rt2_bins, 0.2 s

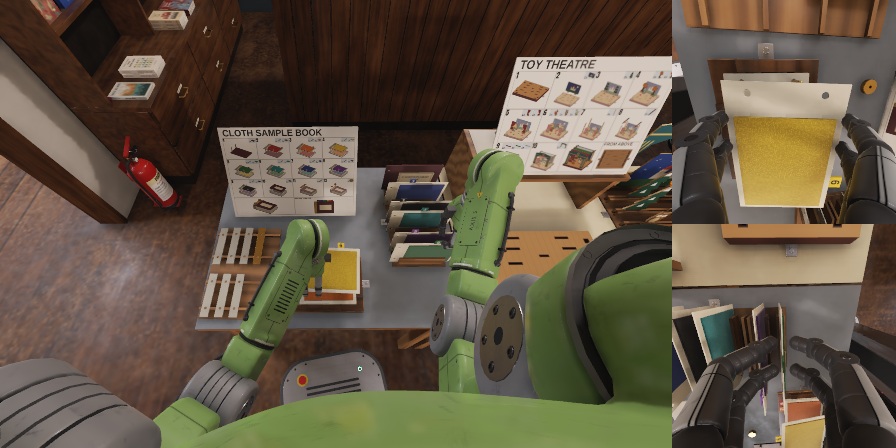R 383 -376 973, -6 1 -100, -98 17 6, 12, tips 18 -14 147, 18 14 146, -18 14 147, -18 -14 147. L 392 0 892, 13 0 -99, 97 -20 13, 124, tips 18 71 147, 18 -69 147, -18 -69 147, -18 71 147. Base. Head -10 60. Camera 97 -13 1644, 49 -9 -87, -17 -98 0

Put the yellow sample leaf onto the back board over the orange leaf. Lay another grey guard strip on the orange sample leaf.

0 128 128 128 128 128 128 230 128 128 128 128 128 128 128 128 128 128 128 128 124 131 121 128 145 132 35 128 128 128 128 128 128 128 128 128 128 128 128 128 128 128 128 128
